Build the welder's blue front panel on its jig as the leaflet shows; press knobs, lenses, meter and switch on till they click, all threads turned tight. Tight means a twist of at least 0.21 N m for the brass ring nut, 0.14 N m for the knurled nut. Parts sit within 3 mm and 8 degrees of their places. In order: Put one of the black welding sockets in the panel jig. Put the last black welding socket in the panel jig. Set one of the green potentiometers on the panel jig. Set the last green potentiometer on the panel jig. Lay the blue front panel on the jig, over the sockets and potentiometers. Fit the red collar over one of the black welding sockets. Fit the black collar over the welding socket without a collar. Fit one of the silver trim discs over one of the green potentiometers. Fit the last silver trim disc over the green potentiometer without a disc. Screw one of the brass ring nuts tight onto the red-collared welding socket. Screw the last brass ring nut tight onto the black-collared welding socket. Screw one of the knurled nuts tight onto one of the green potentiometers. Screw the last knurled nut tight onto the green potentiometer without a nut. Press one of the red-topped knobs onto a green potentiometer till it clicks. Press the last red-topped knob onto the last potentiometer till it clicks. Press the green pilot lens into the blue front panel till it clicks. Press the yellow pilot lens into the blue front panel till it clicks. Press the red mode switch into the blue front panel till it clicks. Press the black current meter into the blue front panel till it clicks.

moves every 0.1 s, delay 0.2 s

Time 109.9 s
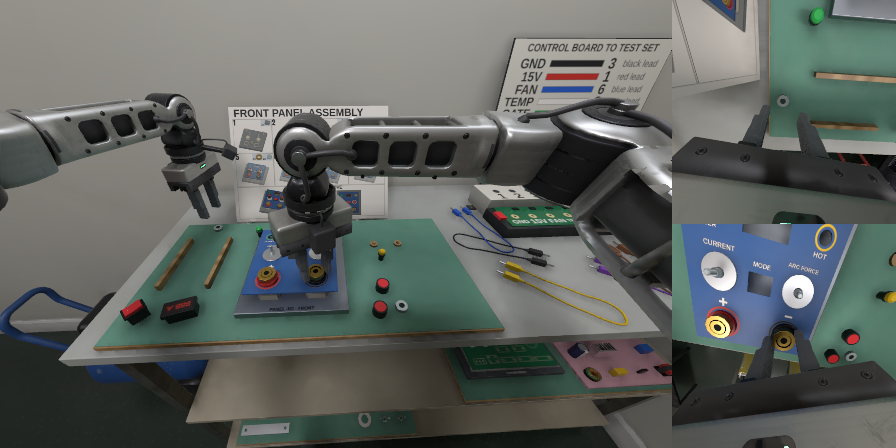C537 R494577318500600499588500548030e565521309 L427577367500600500487500401038e411521296

R500501501500555500500
R500501501501555500500
R500500501500556500500
R500500501500554500500
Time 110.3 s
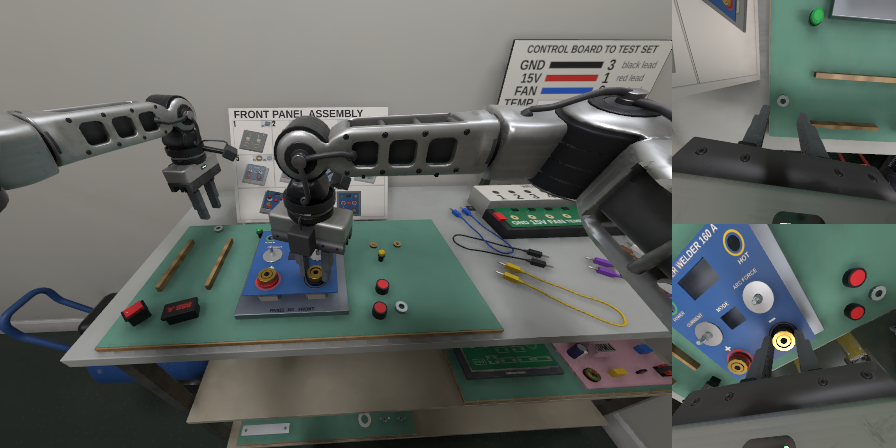C537 R493578318500600499591500460030e565519309 L427578367500600500487500401038e411522296

R500500501500544500500
R500500500500530500510
R501500500500506500500
R501500500500482500500
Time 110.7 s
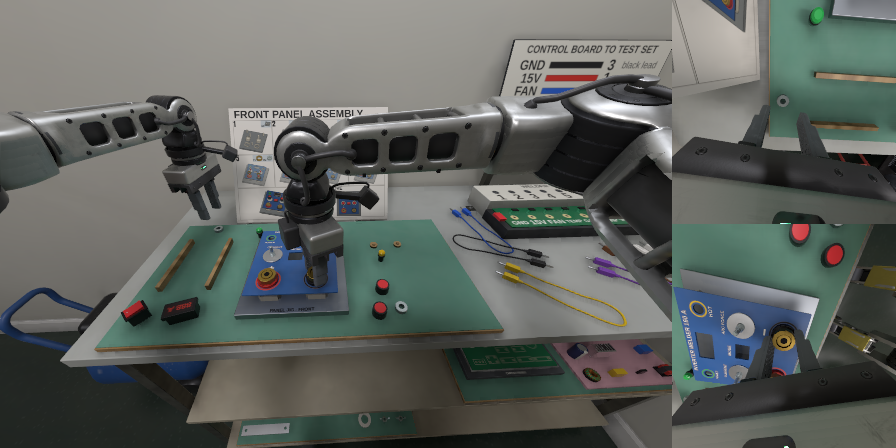C537 R493577318500600500545500411030e565517308 L427578367500600500487500401038e411522296

R500501500500463500500
R500501500500451500500
R499500500500446500500
R500500500500445500500
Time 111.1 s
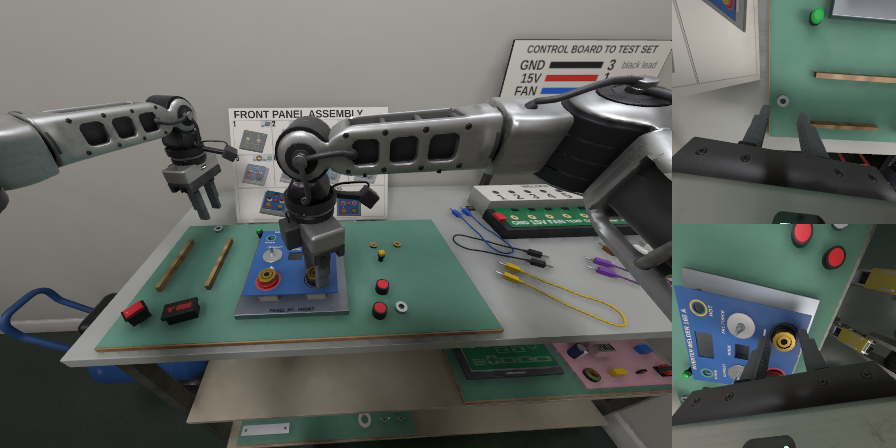C537 R494578318500600499555500416040e565518308 L427578367500600500487500401038e411522296

R500500500501444500500
R500500500501445500500
R500500500500445500500
R500500500500445500500
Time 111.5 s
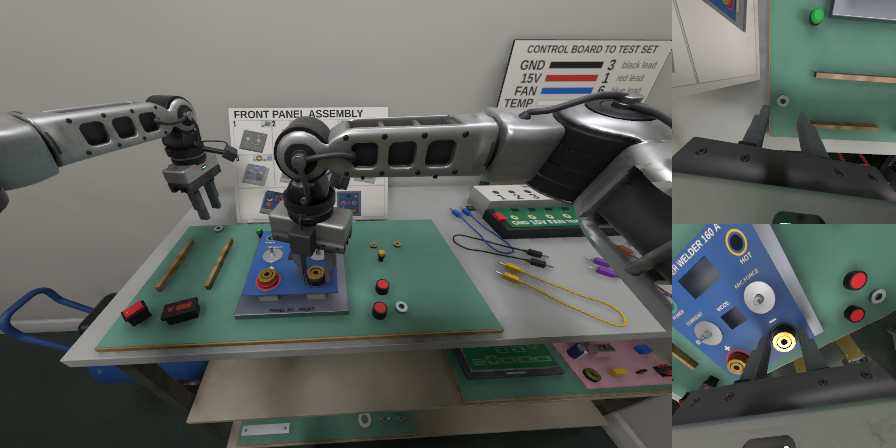C537 R494578318500600499596500471040e565520309 L427578367500600500487500401038e411522296

R500500500500445500500
R500500500500445500500
R500500500500445500500
R500500500500445500500e500501500
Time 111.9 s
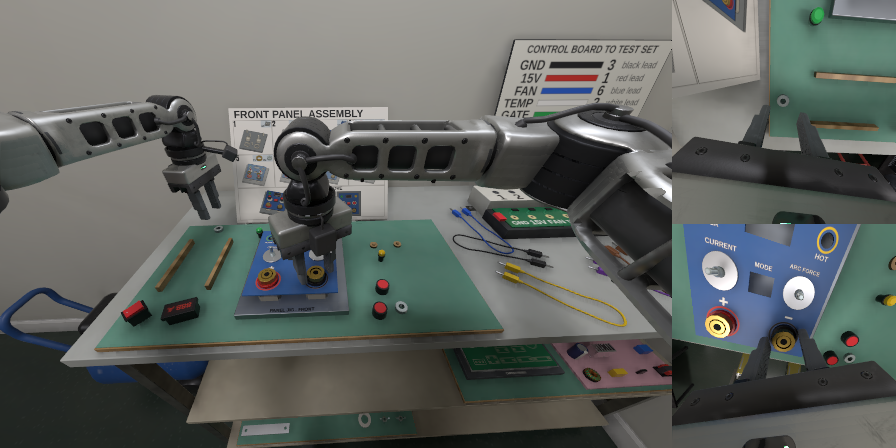C537 R494578318500600500581500558040e565523309 L427578367500600500487500401038e411522296

R500500500500444500500
R500500500500444500500
R500500500500445500500
R500500500500445500500
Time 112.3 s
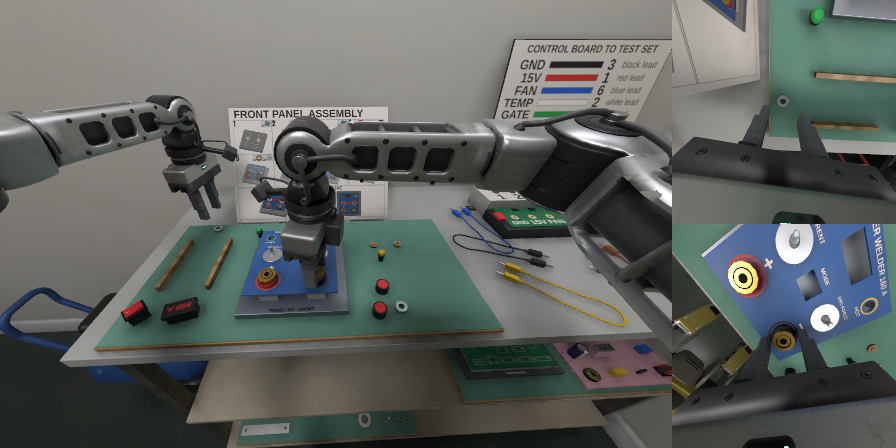C537 R494577318500600500523500597040e565524309 L427578367500600500487500401038e411522296

R500500500500445500500
R500500500500445500500
R500500500500445500500
R500500500500445500500
